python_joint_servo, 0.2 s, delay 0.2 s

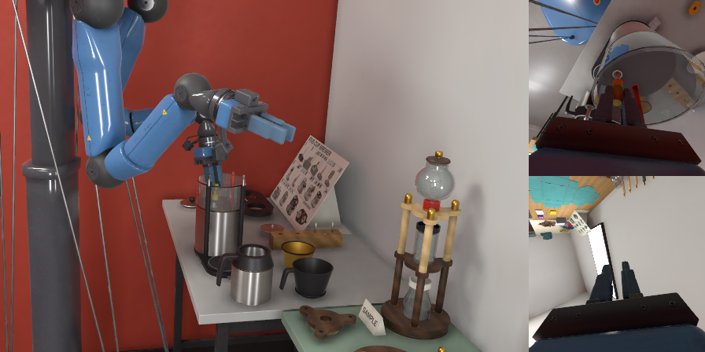R joints 30 -1 138 0 -59 0, 509 -462 546, 85 -49 -21, 50 87 0, 20. L joints 9 -29 131 11 -91 -49, 296 205 225, 20 -17 -96, 66 75 1, 18. Torso joints 845. Base. Camera 541 -1569 781, -5 96 -28, 100 7 7
right.servo_j([0.521, -0.010, 2.401, 0.000, -1.031, -0.003])
right.gripper.move(0.020)
left.servo_j([0.153, -0.515, 2.281, 0.197, -1.586, -0.849])
left.gripper.move(0.018)
torso.move(0.845)
base.move(0.000, 0.000, 0.000)

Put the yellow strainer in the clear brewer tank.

left.servo_j([0.157, -0.517, 2.271, 0.200, -1.578, -0.854])
left.gripper.move(0.000)
